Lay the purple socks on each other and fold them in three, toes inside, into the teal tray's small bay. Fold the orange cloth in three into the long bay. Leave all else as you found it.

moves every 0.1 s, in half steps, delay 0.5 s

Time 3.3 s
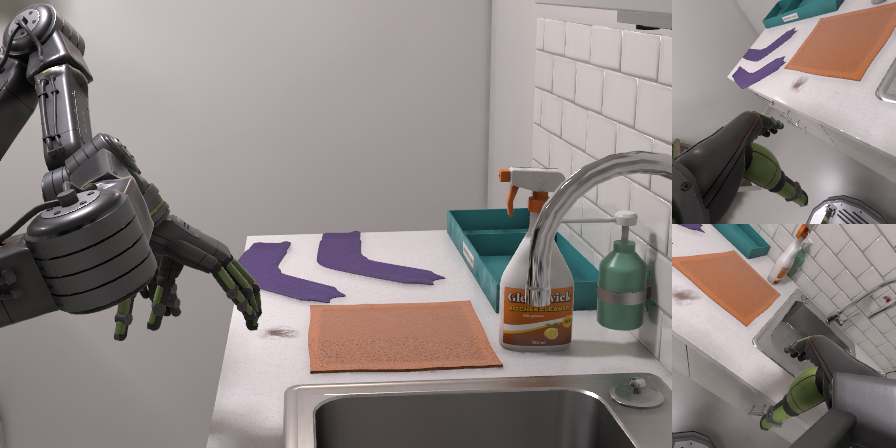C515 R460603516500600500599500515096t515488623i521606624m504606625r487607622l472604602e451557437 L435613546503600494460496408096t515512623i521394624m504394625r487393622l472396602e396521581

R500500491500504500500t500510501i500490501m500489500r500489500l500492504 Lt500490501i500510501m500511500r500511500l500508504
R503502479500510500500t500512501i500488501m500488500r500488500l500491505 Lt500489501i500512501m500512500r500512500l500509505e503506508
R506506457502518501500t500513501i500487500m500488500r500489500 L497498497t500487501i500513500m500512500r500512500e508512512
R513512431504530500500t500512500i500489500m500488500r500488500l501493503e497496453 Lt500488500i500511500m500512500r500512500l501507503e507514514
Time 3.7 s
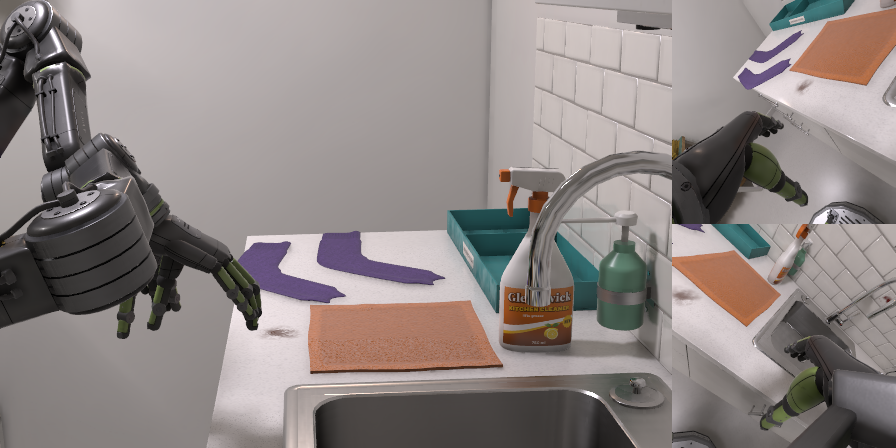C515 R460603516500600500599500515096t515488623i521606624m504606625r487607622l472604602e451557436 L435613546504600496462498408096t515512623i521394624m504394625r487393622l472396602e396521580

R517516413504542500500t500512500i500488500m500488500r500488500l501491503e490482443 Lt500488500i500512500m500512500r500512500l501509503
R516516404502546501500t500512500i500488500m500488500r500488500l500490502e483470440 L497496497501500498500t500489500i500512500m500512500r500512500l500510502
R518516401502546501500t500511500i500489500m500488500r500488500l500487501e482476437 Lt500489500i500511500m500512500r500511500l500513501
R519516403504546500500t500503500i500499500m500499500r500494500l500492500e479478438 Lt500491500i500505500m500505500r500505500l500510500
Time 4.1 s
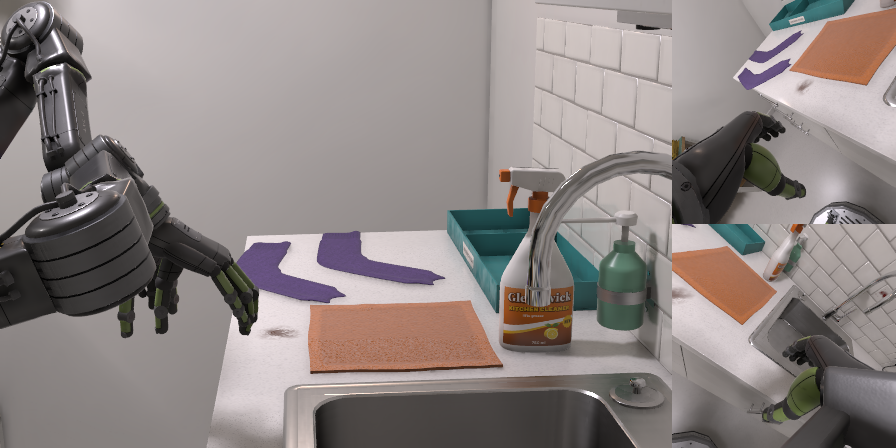C515 R460604513500600500599500510082t515498624i521594625m504596625r488596622l472597606e451557435 L435613547504600496462498408082t515502624i521406625m504404625r488404622l472403606e396521580

R521518400504548500500t501513498i500493499m500497499r500496500l500494500e479488440 Lt500498500i500503500m500504500r500504500l500503500
R523520390503554499500t500503500i500498500m500497500e477496435 Lt500498500l500502500
R518518405502546501500t500503500i500497500m500497500e475490447 Lt500497500i500504500m500502500r500502500
R507506450500522500500t501513497i500492499m500494499e485488476 Lt500498500i500501500
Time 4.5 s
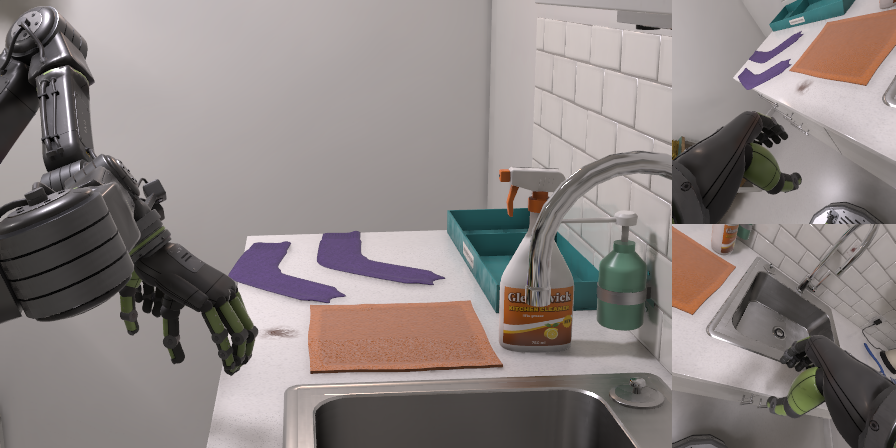C515 R465608494500600503598501479052t515513625i521579625m504581625r488581622l472585610e449554423 L435613546504600497462499408053t515488625i521421625m504419625r488419622l472415610e397523582

Rt500498500i500501500m500499500
R498498504498500499500i500503500
hold
R497498501500500500500
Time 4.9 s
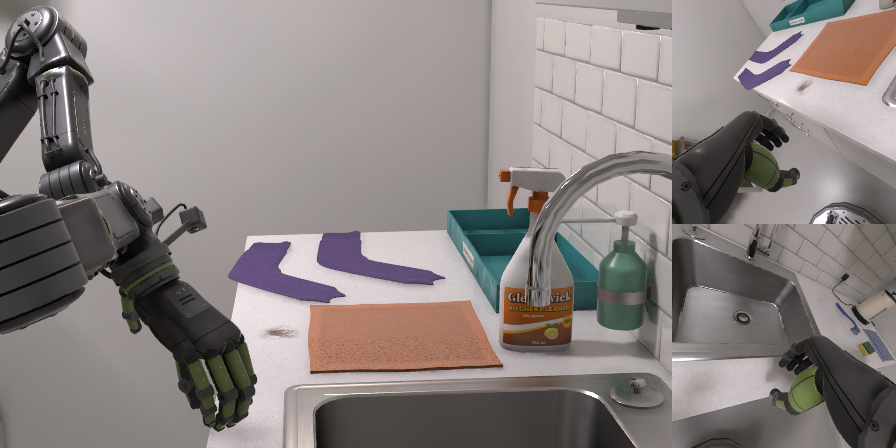C515 R470612472502600506583502444038t515522624i521574625m504576625r488575622l472577610e444551409 L435613546504600497462499408042t515482625i521425625m504425625r488424622l472422610e397523582

hold
hold
R496496498 L496496498
hold
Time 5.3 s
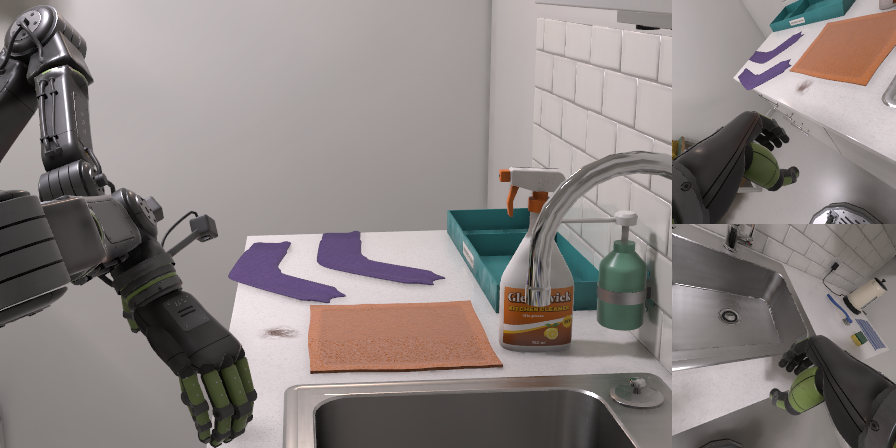C515 R471613468502600505579502439038t515521624i521574625m504574625r488575622l472577610e442550406 L435613546505600497462499408039t515480625i521426625m504426625r488425622l472423610e397523582

hold
hold
B500501500
B501505500
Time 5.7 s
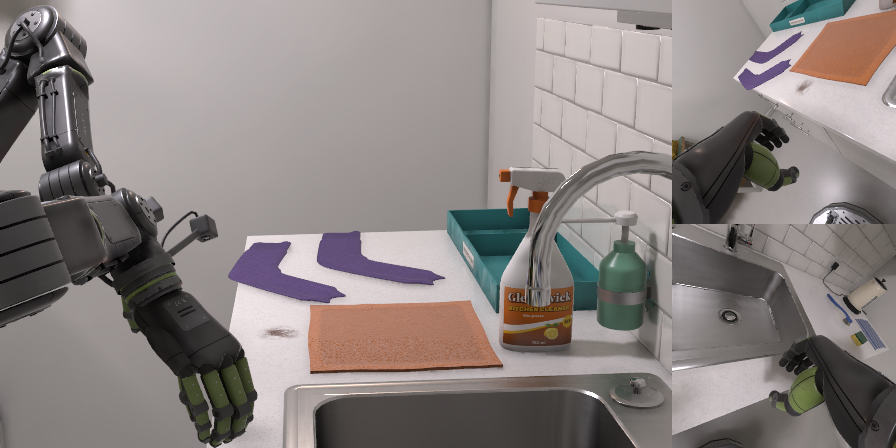C515 R470613468502600505579502439040t515519624i521575625m504574625r488575622l472577610e442550406 L435613546504600497462499408039t515480625i521426625m504426625r488425622l472423610e397523582

R497496501 B503511499
B505517499
B507523499
B508529499
B510534498
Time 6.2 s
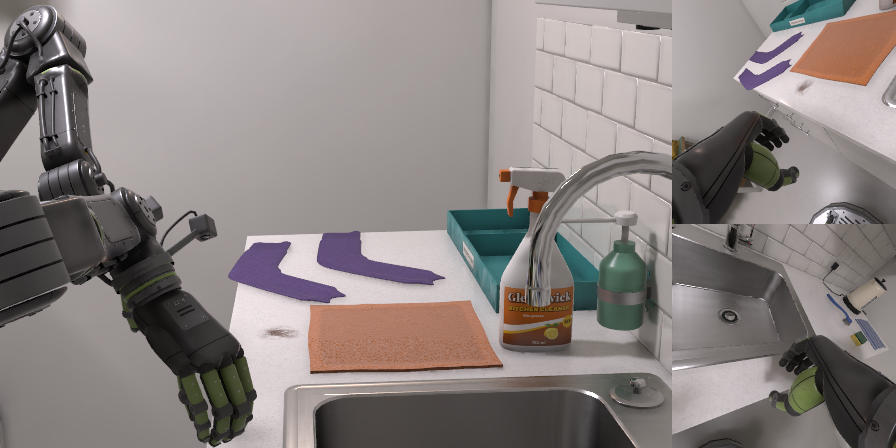C515 R470613468502600506580502439040t515519624i521575625m504574625r488575622l472577610e442550406 L435612546505600497462499408039t515480625i521426625m504426625r488425622l472423610e397523582

B511539497
B512544497
B513548497
B515552497
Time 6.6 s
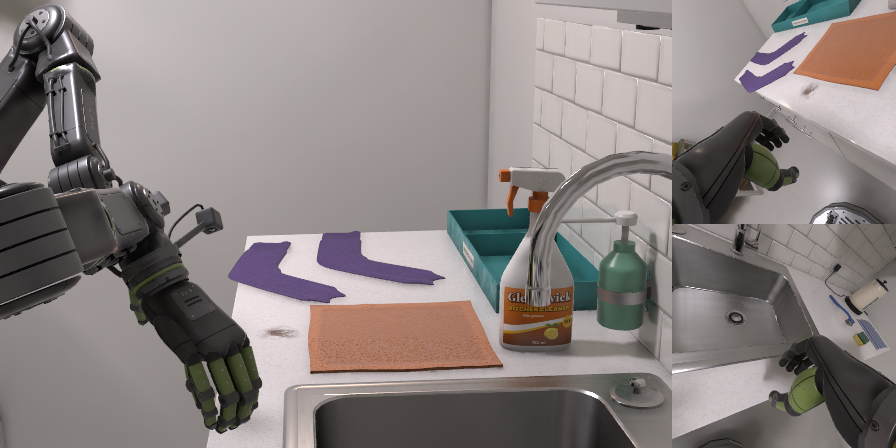C515 R471612476502600506579502439040t515519624i521575625m504574625r488575622l472577610e443550413 L436612554504600497462499408039t515480625i521426625m504426625r488425622l472423610e398523589

B516556497
B516559497
B517562497
R497498503 B518563496
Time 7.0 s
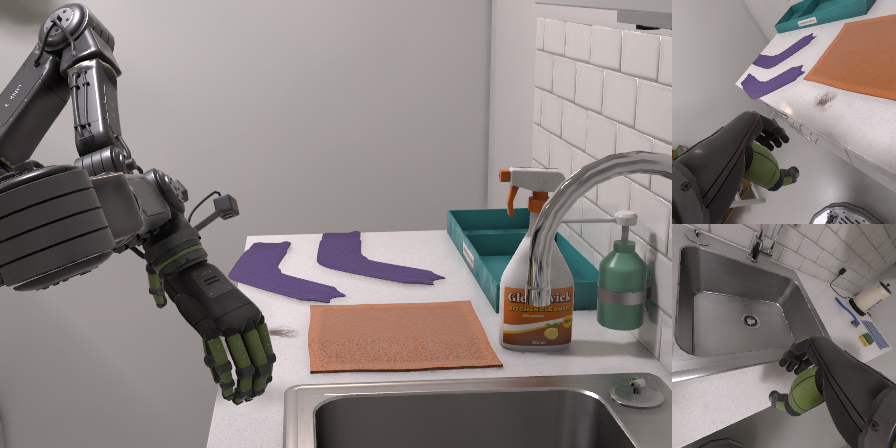C515 R474613497502600506579502438040t515519624i521575625m504574625r488575622l472577610e445550435 L440612575504600497461499408039t515480625i521426625m504426625r488425622l472423610e402523612

B518564496
B518566496
B519567496
B519566496
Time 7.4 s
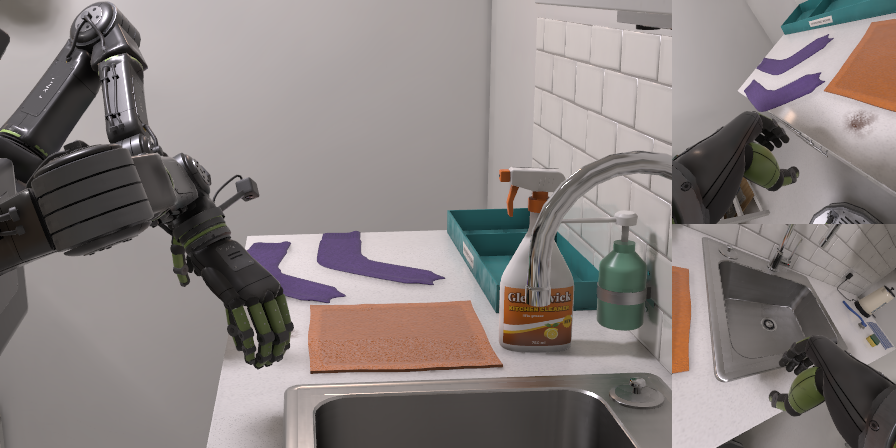C515 R477613519502600506578502438040t515519624i521575625m504574625r488575622l472577610e447550454 L444612598504600497460499408039t515480625i521426625m504426625r488425622l472423610e405523631

B518565496
B518564496
B518562497
B517561497
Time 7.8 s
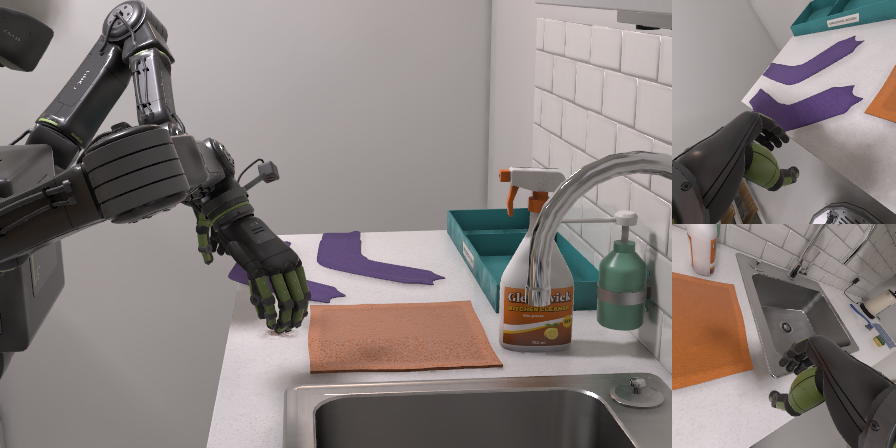C515 R481613547502600505577502437040t515519624i521575625m504574625r488575622l472577610e450550482 L449612627504600497459499409039t515480625i521426625m504426625r488425622l472423610e411523660

B516558497
B515555496
B514550497
B513546497
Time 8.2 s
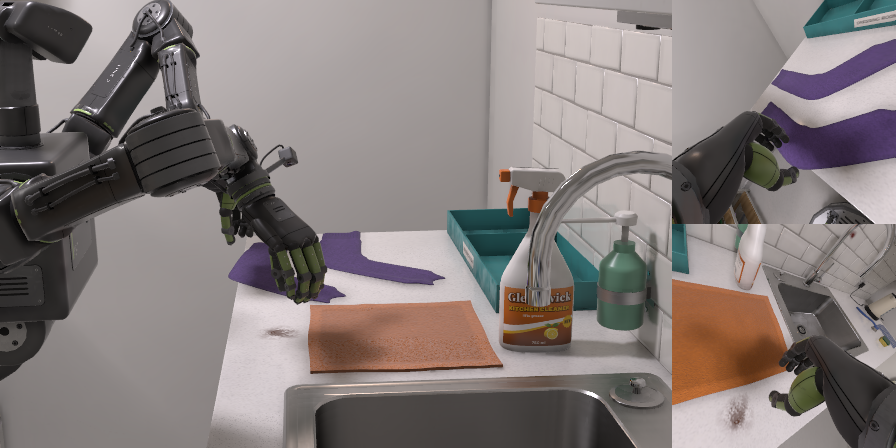C515 R486613576502600505577502436040t515519624i521575625m504574625r488575622l472577610e454550511 L454613656504600496458499409039t515480625i521426625m504426625r488425622l472423610e417523689

B512542498
B510537498
B509532498
B507527498
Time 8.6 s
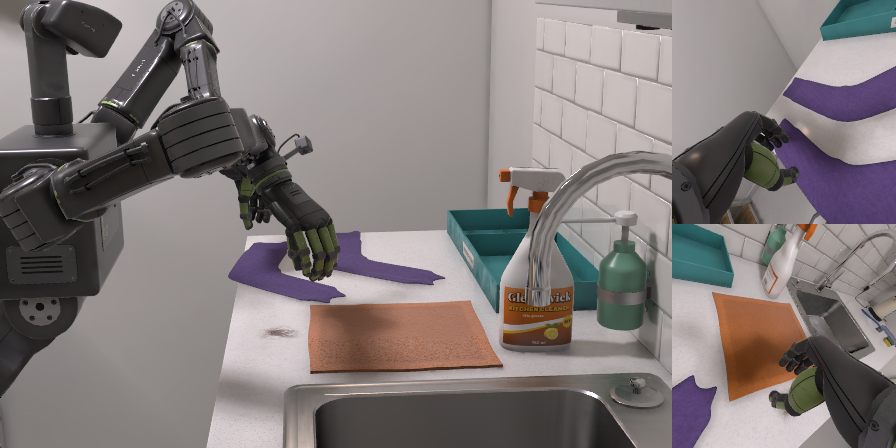C515 R490613601502600505576502435040t515519624i521575625m504574625r488575622l472577610e458550537 L459613681504600496457498410039t515480625i521426625m504426625r488425622l472423610e422523716

B506521499
B504515499
B503509499
hold
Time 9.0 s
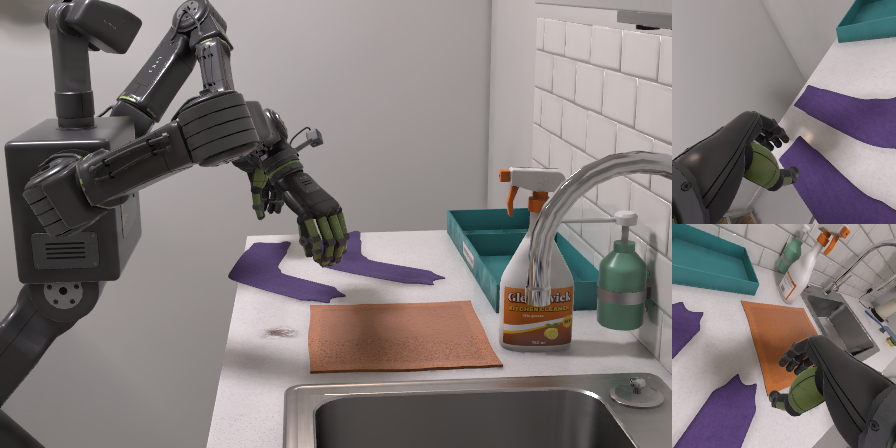C515 R493613618502600505576502435040t515519624i521575625m504574625r488575622l472577610e461550556 L463613699504600496456498410039t515480625i521426625m504426625r488425622l472423610e427522734

hold
hold
hold
hold
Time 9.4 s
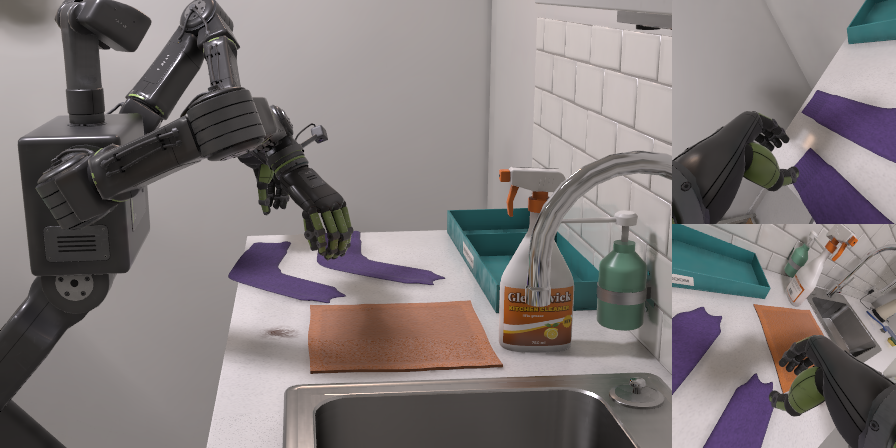C515 R495613627502600505575502434040t515519624i521575625m504574625r488575622l472577610e462550565 L465613707504600496456498410039t515480625i521426625m504426625r488425622l472423610e429522744

hold
R497510501 L497510501
R497530503 L495530502
R496544505500498500500 L493542501500498500500
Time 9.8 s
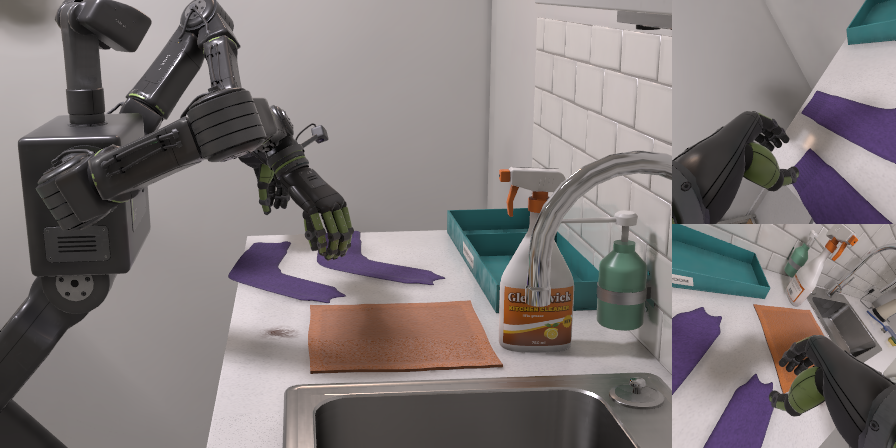C515 R495613626502600505575502434040t515519624i521575625m504574625r488575622l472577610e463550566 L465612706504600496456499410039t515480625i521426625m504426625r488425622l472423610e429522745

R496546505 L492546503
R494544504 L492544503500498500500
R496540505 L492540503
R497534503 L495532502
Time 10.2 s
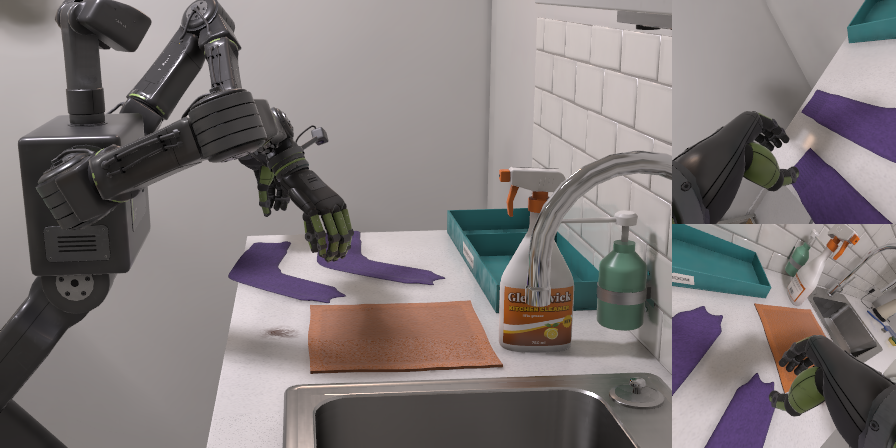C515 R495614627503600505575502434040t515519624i521575625m504574625r488575622l472577610e463550566 L465615707504600496456498410039t515480625i521426625m504426625r488425622l472423610e430523745

R497526501500498500500 L496524500
R497516501 L498516499
R496508498 L498508499
R498504499 L498504499
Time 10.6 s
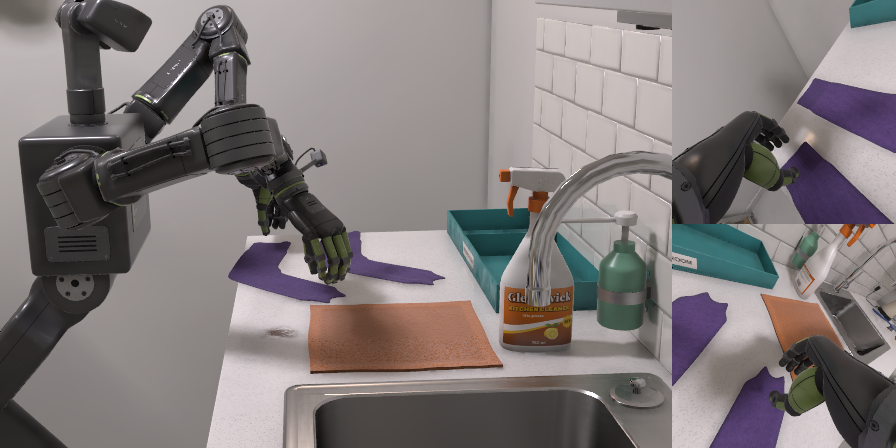C515 R494626628502600505576502435040t515519624i521575625m504574625r488575622l472577610e466556569 L463626708504600496457498410039t515480625i521426625m504426625r488425622l472423610e438528742

R497504501 L497504501
R499504502 L498504499
R500504500 L498502499
R498504499 L498502499
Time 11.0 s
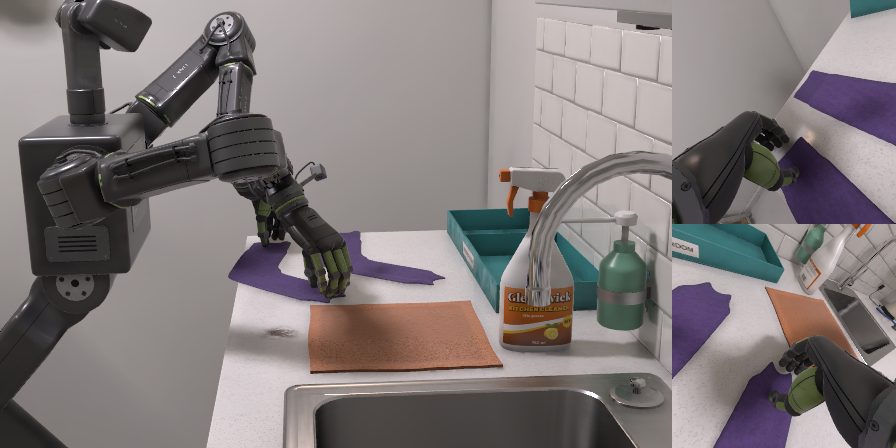C515 R494630628502600505577502436040t515519624i521575625m504574625r488575622l472577610e467559569 L463630708504600496457498410039t515480625i521426625m504426625r488425622l472423610e441530741

R498504499 L498504499
R497504501
R497504501t500501500m500499500r500498500l500501500 Lt500499500i500501500m500501500r500501500
R497506501t500505500i500496500m500496500r500495500l500497500 Lt500495500i500505500m500505500r500505500l500503500
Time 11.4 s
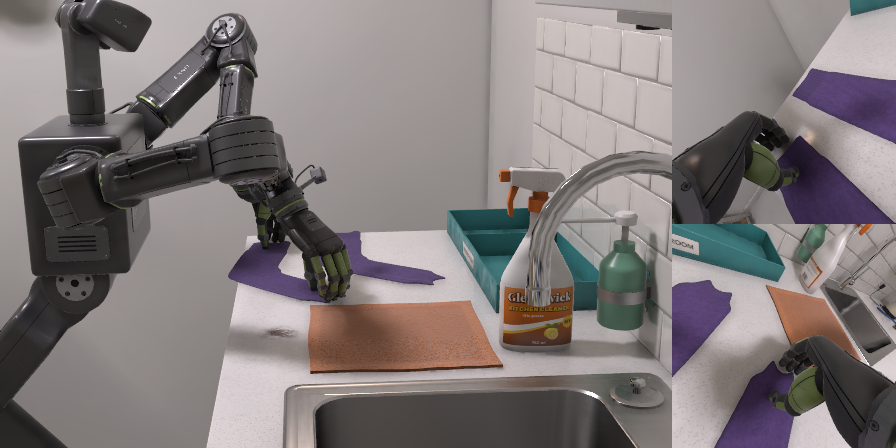C515 R494632628502600505577502436040t515519624i521575625m504574625r488575622l472577610e468559569 L463631708504600496457498410039t515480625i521426625m504426625r488425622l472423610e442531740

R495504502r500495500 L497502497r500505500
R494504504i500496500r500495500 L495502496t500495500i500505500m500505500r500505500l500503500
R494504504t500504500i500496500m500496500r500494500l500496500 L495502496t500495500i500505500m500505500r500505500l500504500
R494504504t500504500i500496500r500495500 L495504496t500495500i500505500m500505500r500505500
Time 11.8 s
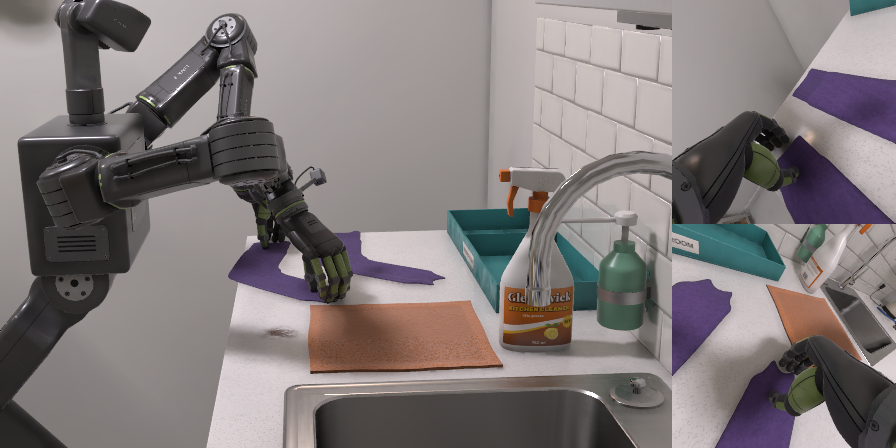C515 R494632628503600505577501436040t515519624i521575625m504574625r488575622l472577610e468560569 L463631708504600496457498410039t515480624i521426625m504425625r488425622l472423610e443531740

R492504503i500496500m500496500r500494500l500496500 L495504496t500495500i500506500m500505500r500505500l500504500
R492504503t500503500i500496500m500496500r500494500l500495500 L495504496t500495500i500506500m500505500r500505500l500505500
R494504504t500503500i500496500r500494500l500494500 L495502496t500495500i500506500m500505500r500505500l500505500
R494504504t499503500i500496500m500496500r500494500l500494499 L495504496t500495500i500506500m500505500r500505500l500506500
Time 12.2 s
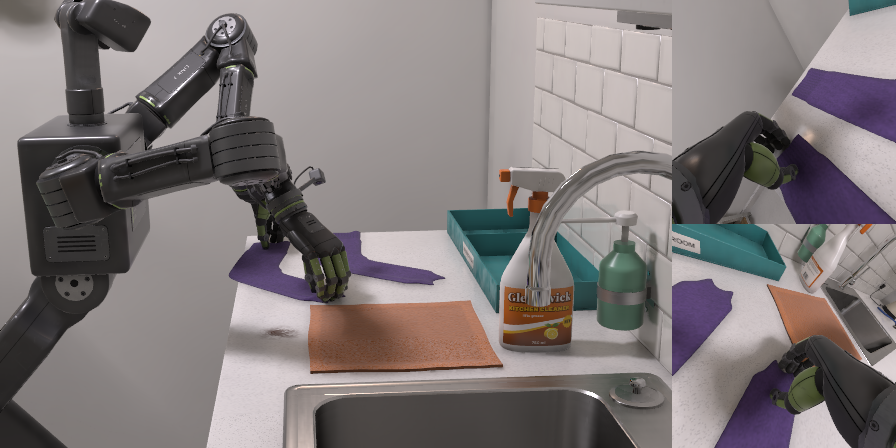C515 R493632629502600505577502436033t515523624i521570625m504571625r488569622l472574610e468560570 L463631707504600496457498410030t515476625i521432625m504431625r488431622l472426610e443531740

R491504505t500503500i500496500r500494500l500494499 L497504497t500495500i500506500m500505500r500505500l500506500
R491504505t500503500i500496500m500496500r500494500l500494500 L497504497t500495500i500506500m500505500r500505500l500506500
R494504504i500496500m500496501r500494500 L495504496t500494500i500507500m500505500r500506500l500506500
R494504504t499497501i500496500r500494500l501495500 L495504496t500494500i500507499m500505500r500506500l500506500
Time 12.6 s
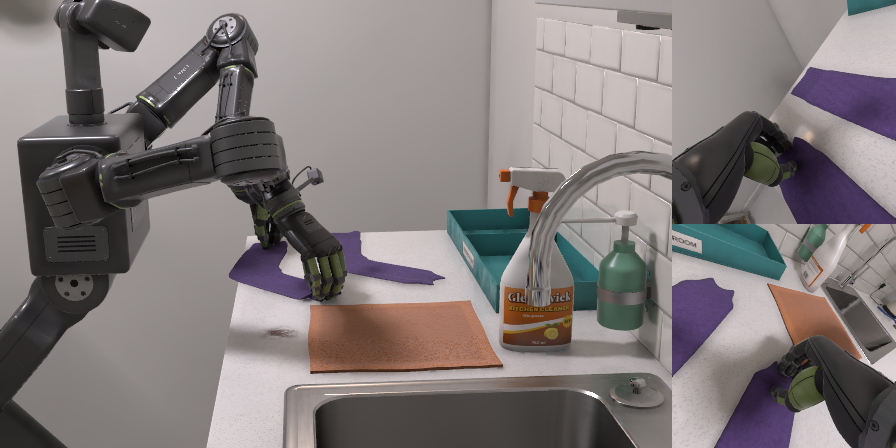C515 R492632630502600506577502436023t516528624i521565625m504566625r488561622l472568610e468560571 L462631706504600496457498410018t515471625i521439626m504438625r488437622l472432610e443531739

R491504505i500496500m500496501r500494499l501494500 L495504496t500494500i500506499m500505500r500506500l501507499
R491506505i500495500m500496500l500495500 L495504496t500493500m500506500r500506500l501507499
R491506505i500495500m500495500l500495500 L495504496t500498499i500503499m500506499l500506500
Ri500495500m500496500r500499500l500495500 L495504496t501493498i499505498m500503498l500504500
